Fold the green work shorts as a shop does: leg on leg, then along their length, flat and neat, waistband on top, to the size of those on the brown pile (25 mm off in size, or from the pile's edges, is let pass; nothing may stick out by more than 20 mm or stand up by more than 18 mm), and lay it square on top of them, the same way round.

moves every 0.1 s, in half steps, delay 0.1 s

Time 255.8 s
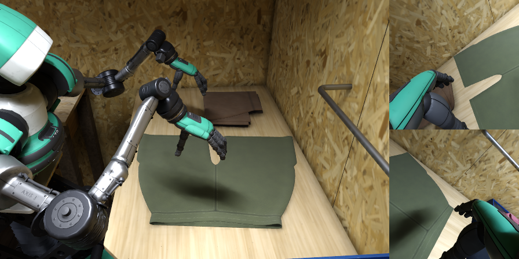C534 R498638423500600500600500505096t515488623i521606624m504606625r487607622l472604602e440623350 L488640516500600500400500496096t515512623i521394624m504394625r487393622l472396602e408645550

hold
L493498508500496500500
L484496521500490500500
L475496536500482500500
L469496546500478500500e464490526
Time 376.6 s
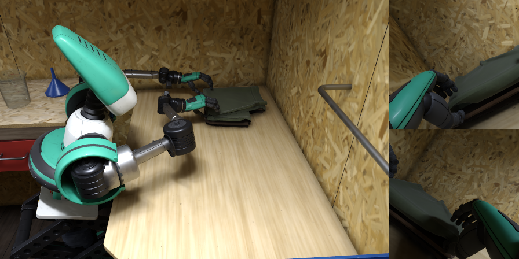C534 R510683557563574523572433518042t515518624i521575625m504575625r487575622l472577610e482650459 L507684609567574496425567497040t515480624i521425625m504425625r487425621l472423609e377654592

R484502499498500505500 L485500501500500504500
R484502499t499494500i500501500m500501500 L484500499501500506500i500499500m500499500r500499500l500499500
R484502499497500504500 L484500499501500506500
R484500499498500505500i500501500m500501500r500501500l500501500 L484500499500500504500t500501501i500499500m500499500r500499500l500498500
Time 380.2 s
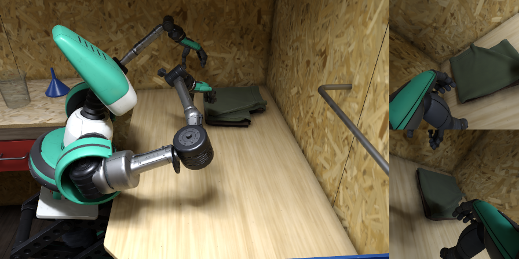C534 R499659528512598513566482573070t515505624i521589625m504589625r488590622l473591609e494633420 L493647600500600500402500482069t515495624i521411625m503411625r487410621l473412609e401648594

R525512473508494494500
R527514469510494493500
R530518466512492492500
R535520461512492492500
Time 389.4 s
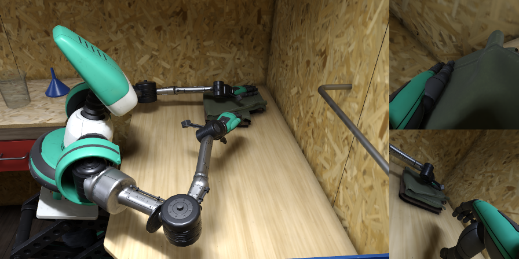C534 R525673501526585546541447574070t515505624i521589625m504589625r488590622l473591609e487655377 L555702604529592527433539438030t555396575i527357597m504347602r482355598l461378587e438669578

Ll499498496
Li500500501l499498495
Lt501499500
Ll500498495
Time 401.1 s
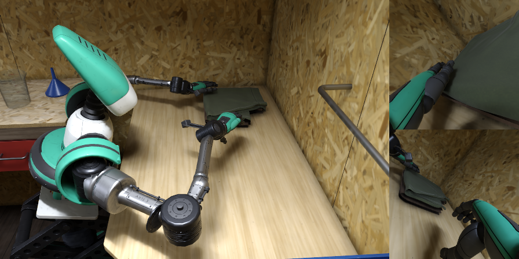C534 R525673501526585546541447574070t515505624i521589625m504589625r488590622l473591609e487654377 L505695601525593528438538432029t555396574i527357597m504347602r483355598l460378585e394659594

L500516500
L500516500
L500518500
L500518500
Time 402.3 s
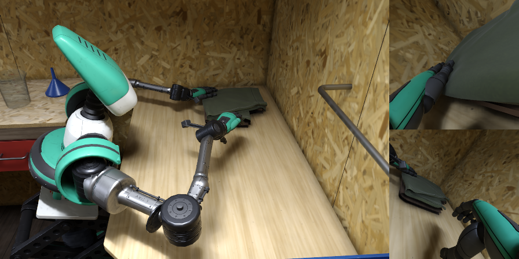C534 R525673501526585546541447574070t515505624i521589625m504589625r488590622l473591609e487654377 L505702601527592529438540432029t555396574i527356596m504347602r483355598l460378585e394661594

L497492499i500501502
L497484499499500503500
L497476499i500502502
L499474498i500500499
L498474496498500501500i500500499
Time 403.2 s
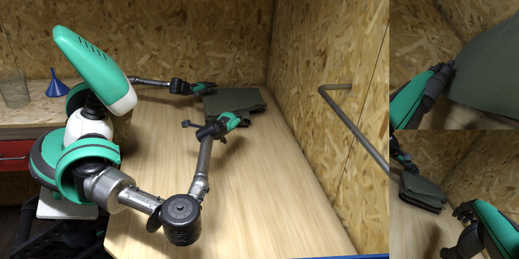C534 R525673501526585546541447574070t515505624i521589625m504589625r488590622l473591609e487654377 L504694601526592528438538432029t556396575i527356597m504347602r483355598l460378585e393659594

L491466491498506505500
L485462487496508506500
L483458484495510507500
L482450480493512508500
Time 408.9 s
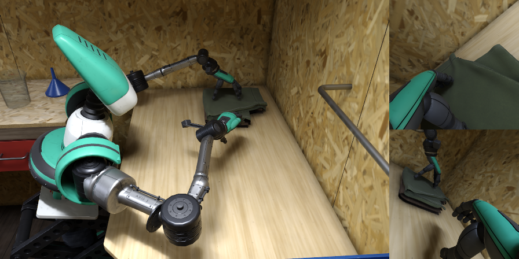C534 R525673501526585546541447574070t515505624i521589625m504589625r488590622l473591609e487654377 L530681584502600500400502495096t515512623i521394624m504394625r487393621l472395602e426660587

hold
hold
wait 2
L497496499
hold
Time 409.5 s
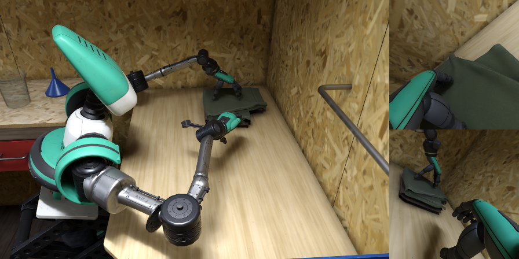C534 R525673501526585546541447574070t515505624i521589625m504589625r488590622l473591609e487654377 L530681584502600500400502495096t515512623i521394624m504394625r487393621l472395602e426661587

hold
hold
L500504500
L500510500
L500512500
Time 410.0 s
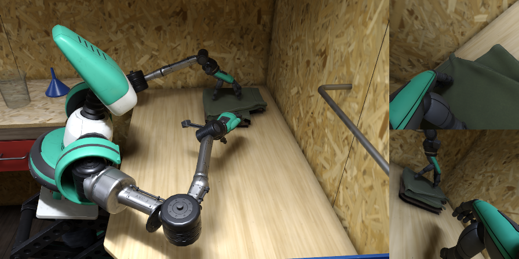C534 R525673501526585546541447574070t515505624i521589625m504589625r488590622l473591609e487654377 L530681584502600500400502495096t515512623i521394624m504394625r487393621l472395602e426661587

L500512500
L500512500
L498512501
L498512501
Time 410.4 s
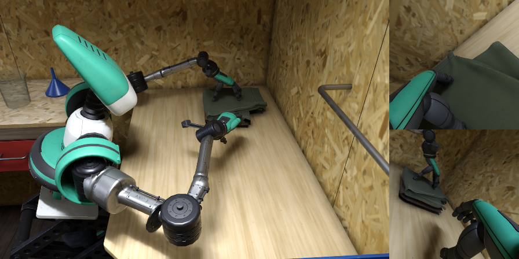C534 R525673501526585546541447574070t515505624i521589625m504589625r488590622l473591609e487654377 L530683584502600500400502495096t515512623i521394624m504394625r487393621l472395602e425662587

L499512498
hold
L500504500
hold
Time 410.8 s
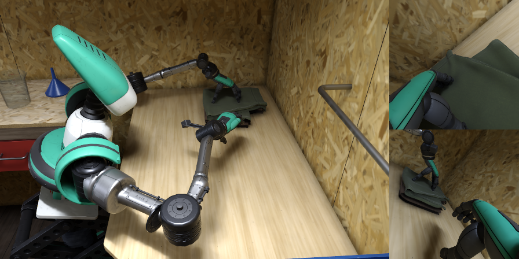C534 R525673501526585546541447574070t515505624i521589625m504589625r488590622l473591609e487654377 L530685584502600500400502495096t515512623i521394624m504394625r487393621l472395602e425662587

Li499500500
Lm499500500
R500498500 L496504500
L494504501i500501500
L494504501
L491504500
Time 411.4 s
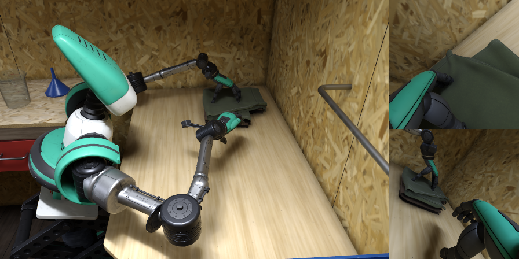C534 R525673501526585546541447574070t515505624i521589625m504589625r488590622l473591609e487654377 L530685584502600500400502495096t515512623i521394624m504393625r487393621l472395602e424663588

L491504500
L491504500m500502501
L491504500t500502500
L491504500i501500500
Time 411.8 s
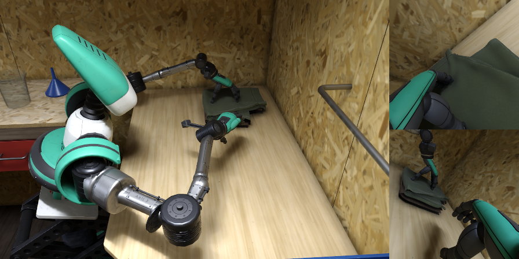C534 R525673501526585546541447574070t515505624i521589625m504589625r488590622l473591609e487654377 L528685584502600500400502495096t515511623i521394624m503392625r487393621l472395602e423663588

L491504500m501502500
L491504500501500502500t501503499
Lm501503500
Li500502500
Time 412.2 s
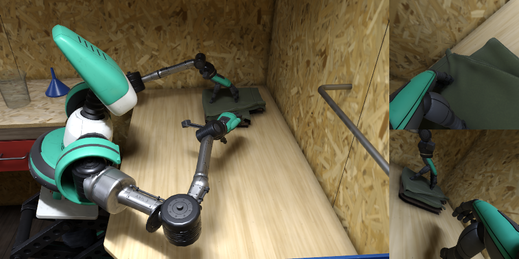C534 R525673501526585546541447574070t515505624i521589625m504589625r488590622l473591609e487654377 L527685584502600500400502495096t515511623i522394624m504393625r487393621l472395602e422663589

Lt501503499i500503501
Lt501503499i500504501
Li499505502
Lt500503499i499505502m500502501
Li499505502
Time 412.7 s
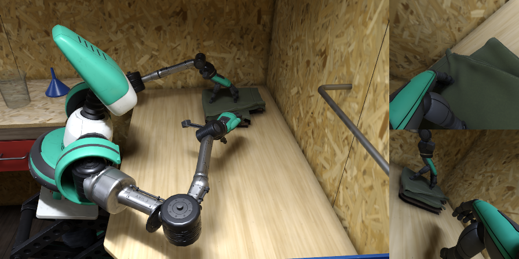C534 R525673501526585546541447574070t515505624i521589625m504589625r488590622l473591609e487654377 L527685584502600500400502495096t515512623i521398625m504394625r487393621l472395602e422663589

L496504502i500505501
hold
L496502502i500502500m499502500
L497492499t500503498
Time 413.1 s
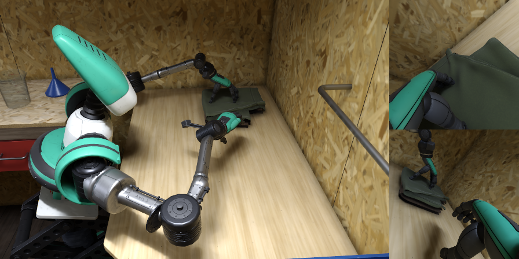C534 R525673501526585546541447574070t515505624i521589625m504589625r488590622l473591609e487654377 L527685584502600500400502495096t515513623i521401626m504394626r487393621l472395602e422663589

L496480497
L497472495t500503498
L499468494t500499501i500495499m500499500
L499466494t500497502i500493498
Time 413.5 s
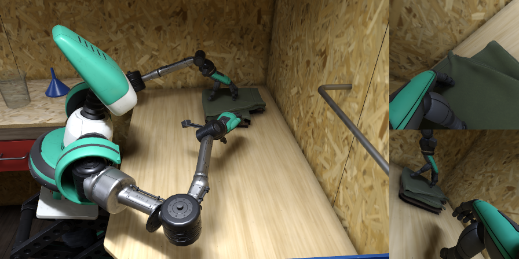C534 R525673501526585546541447574070t515505624i521589625m504589625r488590622l473591609e487654377 L527681583501600500400501495096t515516621i521402626m503395626r487393621l472395602e422662589

L497466495t500497502i500494499
L497466495t500498501i500497499
L500468496
L500468496i500499500
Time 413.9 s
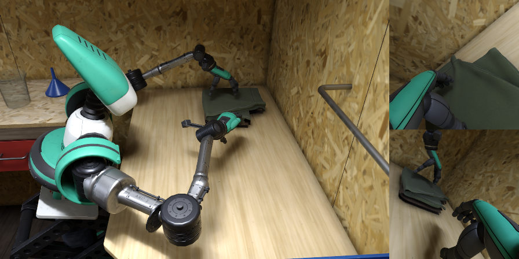C534 R525673501526585546541447574070t515505624i521589625m504589625r488590622l473591609e487654377 L526674582501600500400501495096t515512623i521395624m503394625r487393621l472395602e424660588

L500470496
L498480496
hold
hold
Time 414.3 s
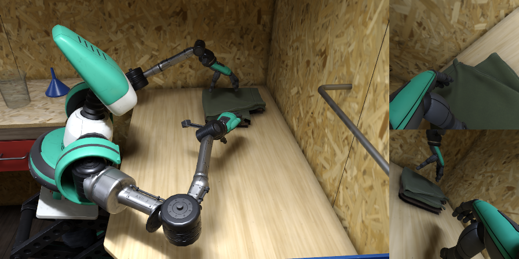C534 R525673501526585546541447574070t515505624i521589625m504589625r488590622l473591609e487654377 L526669581501600500400501495096t515512623i521394624m503394625r487393621l472395602e426658588

L500498500
L502498499
L510500497
L522504496499500503500
L534506492500500504500
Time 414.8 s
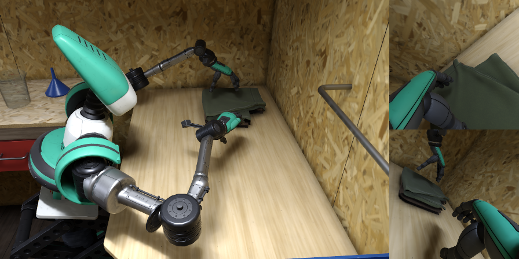C534 R525673501526585546541447574070t515505624i521589625m504589625r488590622l473591609e487654377 L527669581501600500400501495096t515512623i521394624m503394625r487393621l472395602e427658587

L542506491501500506500
L548506490501500506500
L553506490499500507500e556478464
L555508489499500507500
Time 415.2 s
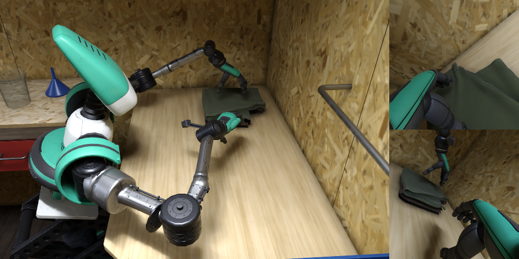C534 R525673501526585546541447574070t515505624i521589625m504589625r488590622l473591609e487654377 L535671580497600500400497495096t515512623i521394624m503394625r487393621l472395602e436656582

L554506492501500506500
L551506491501500506500
L547506491501500506500
L540506492500500504500
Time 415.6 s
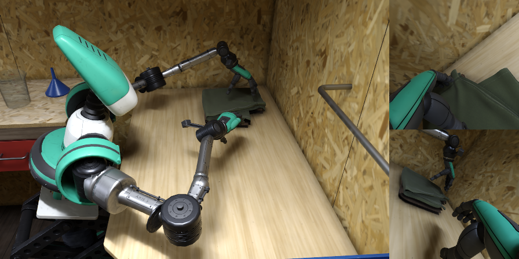C534 R525673501526585546541447574070t515505624i521589625m504589625r488590622l473591609e487654377 L547672577490600499401490496096t515512623i521394624m503394625r487393621l472395602e448651572

L532504493502500504500
L521502497
hold
hold
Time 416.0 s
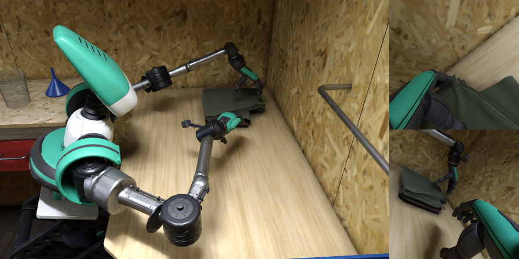C534 R525673501526585546541447574070t515505624i521589625m504589625r488590622l473591609e487654377 L553673576488599500401488496096t515512623i521394624m503394625r487393621l472395602e456646562

hold
hold
hold
L499500498
hold
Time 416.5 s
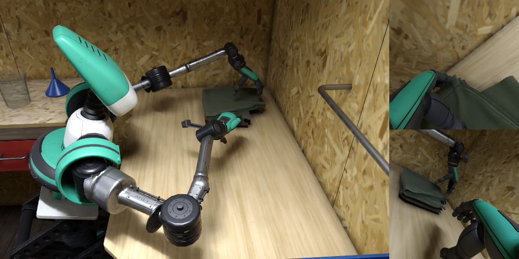C534 R525673501526585546541447574070t515505624i521589625m504589625r488590622l473591609e487654377 L553673576488599500401488496096t515512623i521394624m503394625r487393621l472395602e456646562

hold
hold
L500508500
L499516498
L499522498
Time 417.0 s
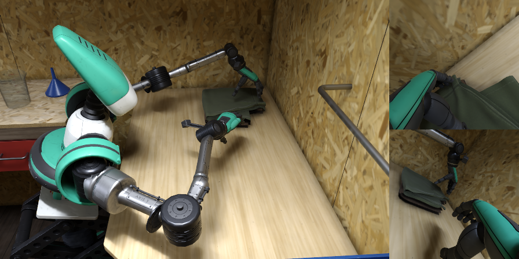C534 R525673501526585546541447574070t515505624i521589625m504589625r488590622l473591609e487654377 L553674576488599500401488496096t515512623i521394624m503394625r487393621l472395602e456646562

L500520500
L500520500
L500520500
L499518498
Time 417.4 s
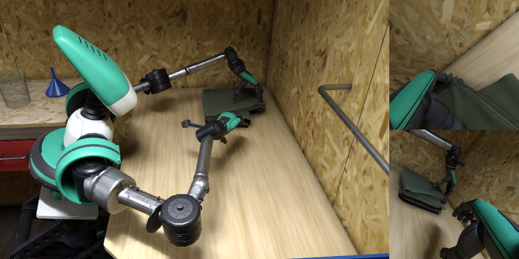C534 R525673501526585546541447574070t515505624i521589625m504589625r488590622l473591609e487654377 L553679576488599500401488496096t515512623i521394624m503394625r487393621l472395602e455649563

L499514498
L499510498
L499510498
L498510496
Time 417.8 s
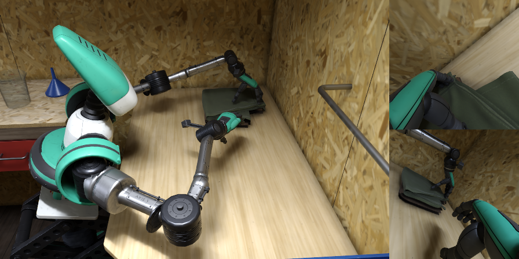C534 R525673501526585546541447574070t515505624i521589625m504589625r488590622l473591609e487654377 L553682576488599500401488496096t515512623i521394624m503394625r487393621l472395602e454651564

L499510498
L499510498
L499510498m501499500
L497510499i501500500
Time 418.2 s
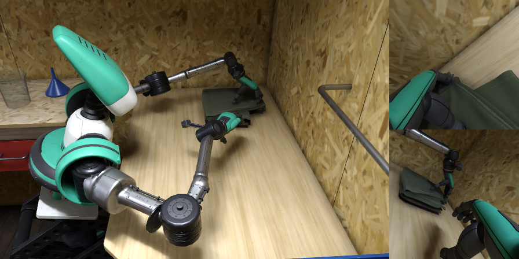C534 R525673501526585546541447574070t515505624i521589625m504589625r488590622l473591609e487654377 L553684575488599500401488496096t515512623i521394624m503394625r487393621l472395602e454653565

hold
hold
hold
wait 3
L499498498
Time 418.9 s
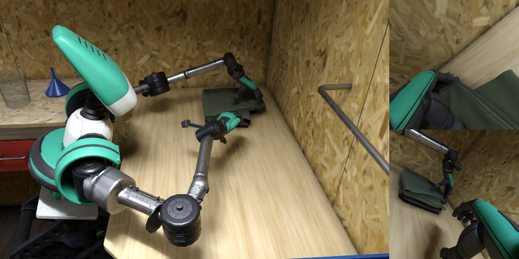C534 R525673501526585546541447574070t515505624i521589625m504589625r488590622l473591609e487654377 L553684575489599500401489495096t515512623i521394624m504394625r487393621l472395602e453654566

L499488498
L499480498
L499474498
L497474499
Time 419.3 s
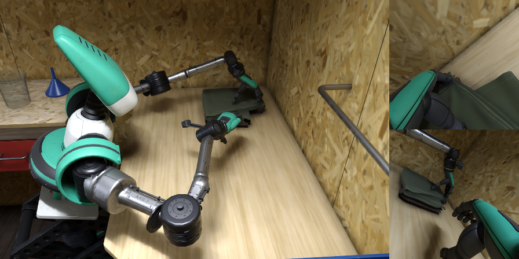C534 R525673501526585546541447574070t515505624i521589625m504589625r488590622l473591609e487655377 L553682575488599500401488496096t515512623i522394624m504393625r487393621l472395602e454652565

L497476499
L498476501
L496474502
L480476505499500498500
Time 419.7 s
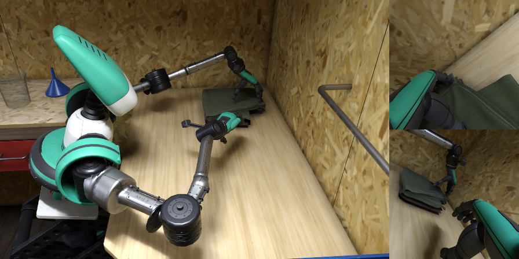C534 R525673501526585546541447574070t515505624i521589625m504589625r488590622l473591609e487654377 L553676575488599500401488496096t515512623i522394624m504393625r487393621l472395602e455649564

L460476508499500494500
L448478512500500491500e443520567
L446478513501500493500
L446480513499500494500
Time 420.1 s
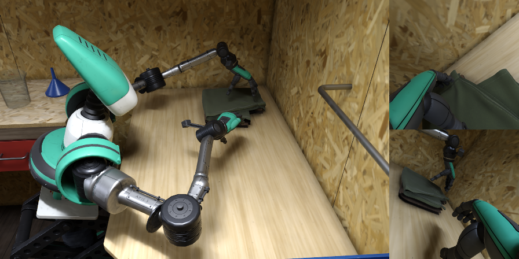C534 R525673501526585546541447574070t515505624i521589625m504589625r488590622l473591609e487654377 L545672577493600500400493496096t515512623i522394624m504393625r487393621l472395602e448652572

L447480510499500494500
L445480511499500494500
L447478510499500494500
L448478512499500494500
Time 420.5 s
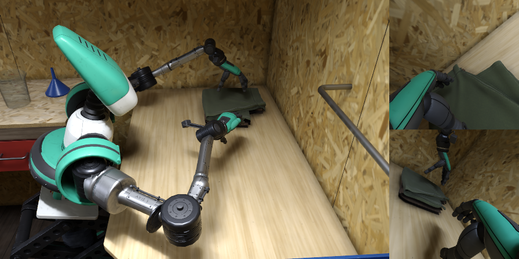C534 R525673501526585546541447574070t515505624i521589625m504589625r488590622l473591609e487654377 L534668579498600500400498496096t515512623i522394624m504393625r487393621l472395602e436654582

L452478510499500494500
L468486507
hold
hold
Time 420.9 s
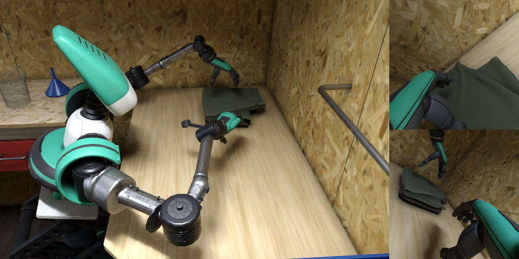C534 R525673501526585546541447574070t515505624i521589625m504589625r488590622l473591609e487654377 L526664581502600500400502495096t515512623i522394624m504393625r487393621l472395602e427656587

hold
L513504498501500502500
L528508498
L542512495500500504500
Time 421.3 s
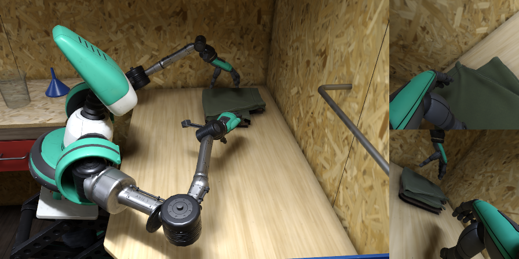C534 R525673501526585546541447574070t515505624i521589625m504589625r488590622l473591609e487654377 L528665581501600500400501495096t515512623i522394624m504393625r487393621l472395602e428656587

L548514495499500507500
L554518492499500507500
L558518492501500506500
L561518493501500506500
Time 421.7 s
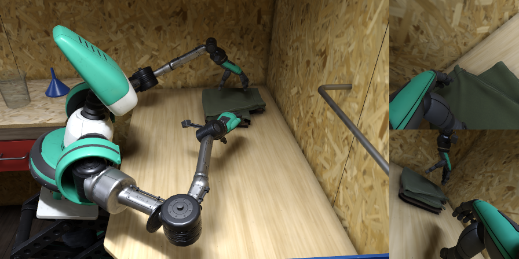C534 R525673501526585546541447574070t515505624i521589625m504589625r488590622l473591609e487654377 L538668580496600499400496496096t515512623i522394624m504393625r487393621l472395602e438654581

L561518493501500506500
L556518493501500506500
L552516493501500506500
L544512494
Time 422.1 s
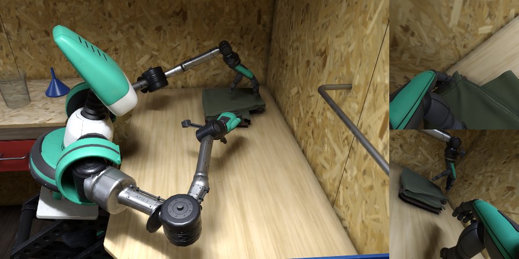C534 R525673501526585546541447574070t515505624i521589625m504589625r488590622l473591609e487654377 L550672578490600499401490496096t515512623i522394624m504393625r487393621l472395602e451649569

L536510496501500502500
L521512499501500502500
L508516498
L501520502
